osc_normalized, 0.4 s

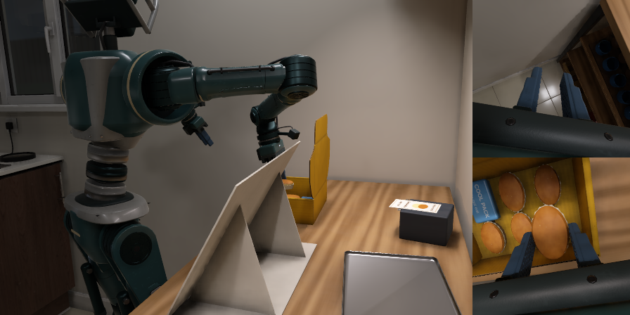R 413 -258 108, 12 -21 -97, -88 -47 0, 45. L 510 221 169, 57 -9 -82, -16 -99 0, 26. Base. Camera -491 -1094 431, 64 74 -20, 75 -66 -4

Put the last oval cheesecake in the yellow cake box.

[-0.022, 0.014, -0.232, 0.000, 0.000, 0.000, 0.24, 0.000, 0.000, 0.000, 0.000, 0.000, 0.000, 0.54, 0.000, 0.000, 0.000]
